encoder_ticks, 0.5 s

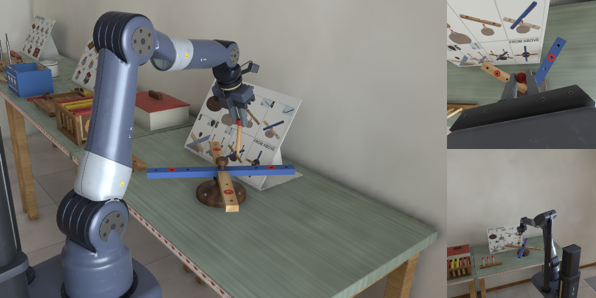R joints -6 23 75 -1 59 3, 591 51 217, 41 3 -91, 5 -100 -1, 20. Torso joints 391. Base. Camera -358 -704 625, 70 60 -38, 66 -75 3
1983,2306,2898,2038,2715,2087,20,391,0,0,2048

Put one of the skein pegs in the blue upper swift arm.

2096,2365,2839,2052,2708,2049,9,391,0,0,2048
